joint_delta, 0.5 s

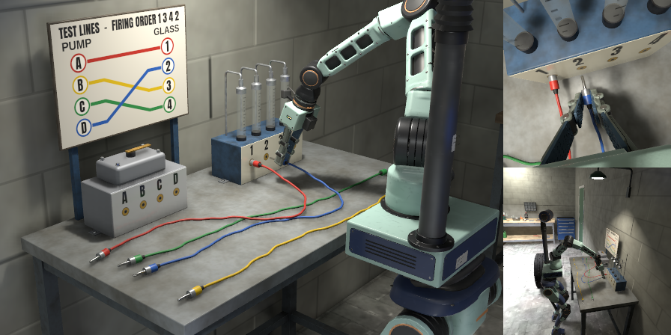R joints 66 45 55 108 -54 32 18, 560 -196 936, 37 0 -93, 0 -100 0, 17. Torso joints 371. Base. Camera -641 1307 1627, 62 -70 -35, -75 -66 0

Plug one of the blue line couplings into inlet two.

R472530495445507525478483 B500500500
